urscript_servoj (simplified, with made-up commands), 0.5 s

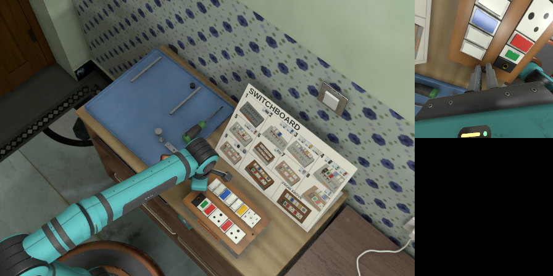R joints 17 -12 116 0 75 -136, 509 -134 60, 0 0 -100, -87 -50 0, 11. Camera 33 -493 1500, 39 27 -88, 58 -82 0
servoj([0.2912, -0.2042, 2.0331, 0.0020, 1.3094, -2.3814])
rq_move(229)

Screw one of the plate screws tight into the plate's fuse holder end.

servoj([0.2893, -0.2046, 2.0335, -0.0002, 1.3109, -1.5268])
rq_move(255)
